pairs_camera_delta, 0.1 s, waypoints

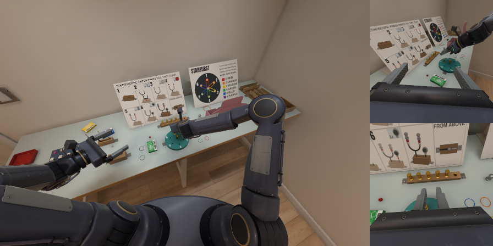R -53 8 789, -28 -10 95, 93 -28 25, 22. L -302 75 560, 59 -42 69, 77 55 -32, 110. Base. Camera 673, 0 -66 -75

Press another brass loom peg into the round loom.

R: position x=+12 y=-31 z=+29 rotation rx=+0.4 ry=-0.1 rz=-0.4 | L: position x=+1 y=+0 z=-1 rotation rx=+0.1 ry=+0.0 rz=+0.0 | base forward=+1 left=+0 turn_left=+0.0
